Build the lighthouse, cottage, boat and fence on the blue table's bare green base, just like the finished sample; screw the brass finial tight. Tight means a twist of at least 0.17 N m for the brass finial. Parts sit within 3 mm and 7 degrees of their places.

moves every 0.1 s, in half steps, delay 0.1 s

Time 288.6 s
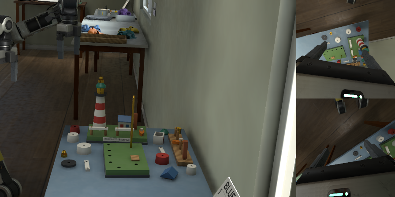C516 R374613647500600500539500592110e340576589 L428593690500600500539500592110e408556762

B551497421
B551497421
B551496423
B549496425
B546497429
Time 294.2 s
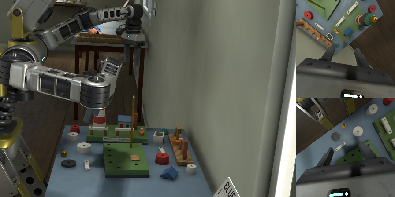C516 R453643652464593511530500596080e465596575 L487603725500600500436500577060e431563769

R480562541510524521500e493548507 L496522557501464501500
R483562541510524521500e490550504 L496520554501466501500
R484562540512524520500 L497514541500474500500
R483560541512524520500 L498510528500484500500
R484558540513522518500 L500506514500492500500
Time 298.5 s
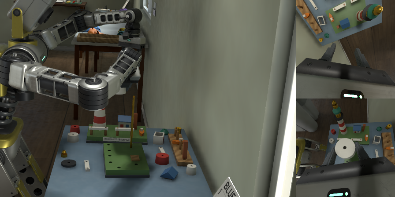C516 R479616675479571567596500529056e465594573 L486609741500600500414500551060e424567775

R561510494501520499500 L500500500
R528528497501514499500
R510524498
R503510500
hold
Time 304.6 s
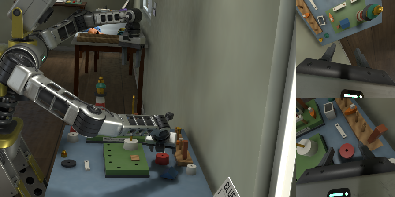C516 R524674660513571569598500482075e461619579 L486609741500600500414500551060e424567776

R500542500
R499536501501500499500
R497522500
R500508500
hold
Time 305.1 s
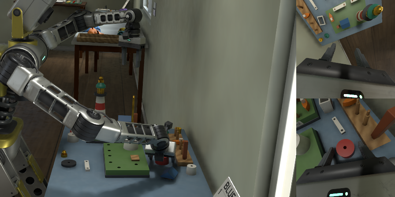C516 R524682660513571570598500482075e460623582 L486609741500600500414500551060e424567776

R500500500
R501500499500500500460
R501500499500500500460
R500500500500500500460
R499500501500500500490
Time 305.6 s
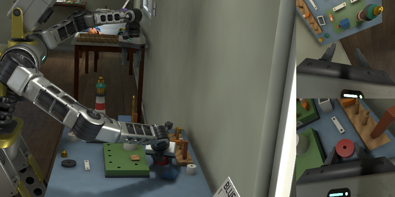C516 R524682660513571570598500482051e460623583 L486609741500600500414500551060e424567776

R500496500500500500490
R500480500500498500490
R497460500500494500500
R493434502500486500500
R490414502500478500500
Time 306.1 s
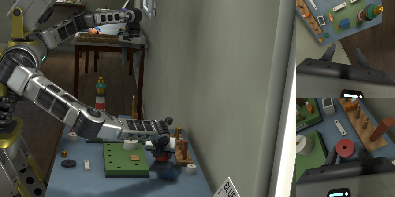C516 R523676660511571570599500486051e460621581 L486609741500600500414500551060e424567776

R483404506500474500500
R476402510500472500500e518450495
R473400513500470500500
R473400516501470501500
R471400519501470501500
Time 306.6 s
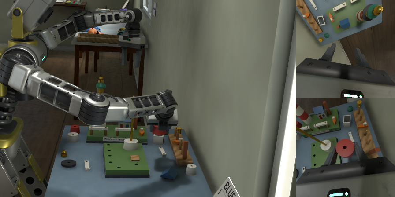C516 R518650662493571570599499511051e464609579 L486609741500600500414500551060e424567775

R469402518500470500500
R465404519500470500500
R459406522500470500500
R451412522500470500500
R440422525500468500500
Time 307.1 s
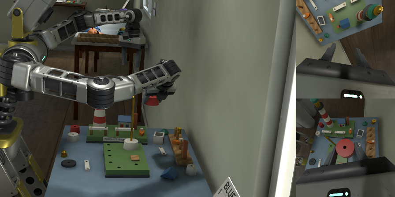C516 R509626667475571566593499536051e469597585 L486609741500600500414500551060e424567775

R428452526499470501500
R426482526500472503500
R447510515501480501500
R473526508500488500500
R492520503500494500500
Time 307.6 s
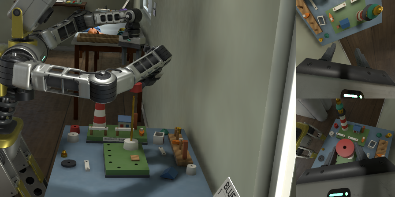C516 R492616673458571557580499559051e470593588 L486609741500600500414500551060e424567775

R499508501
hold
hold
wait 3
R501504499
R500508497
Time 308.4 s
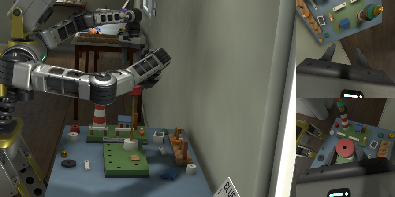C516 R491618674457571556579499561051e470595589 L486609741500600500414500551060e424567775

R500512497
R500512500
R500512500
R500512500
hold
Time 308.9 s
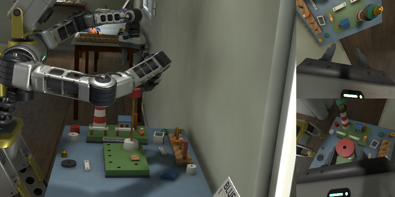C516 R491621673457571556579499561051e469596588 L486609741500600500414500551060e424567776

hold
hold
R500520500
R500542500
R501568499
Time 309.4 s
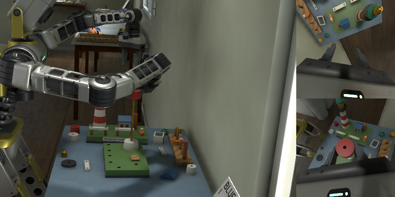C516 R491623674457571557579499561051e469598588 L486609741500600500414500551060e424567776

R501584499
R500596500
R500598500500500500500
R500596500e492536509
R501594499
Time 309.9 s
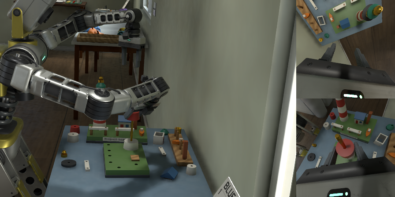C516 R491647674457570556579500561051e467609588 L486609741500600500414500551060e424567775

R500580500
R500562500
R500542500
R499528499
R501514499
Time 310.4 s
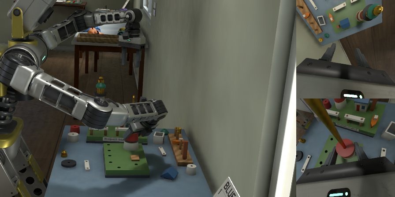C516 R491666674457570556579499561051e465617592 L486609741500600500414500551060e424567776

R501504499
hold
hold
R501504499500500500518
hold
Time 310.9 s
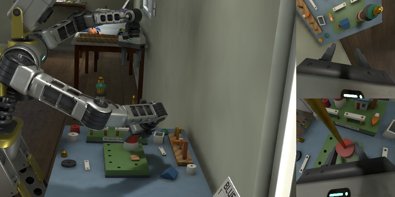C516 R491667674457570557579500561054e465617592 L486609741500600500414500551060e424567776

hold
hold
R504492496
R512480484
R521466473
